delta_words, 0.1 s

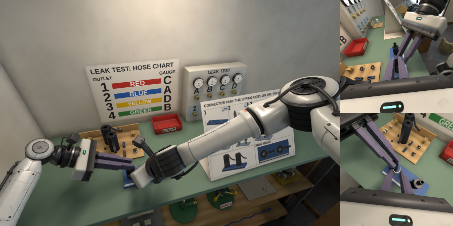R -117 505 355, -46 78 43, 68 0 73, 24. L -148 470 364, 82 52 24, 28 1 -96, 12. Base. Camera 552, 0 56 83, 100 0 0

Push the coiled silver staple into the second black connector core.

R near 1 cw 1 close 6 L right 0 tipaway 0 close 4 B500500500
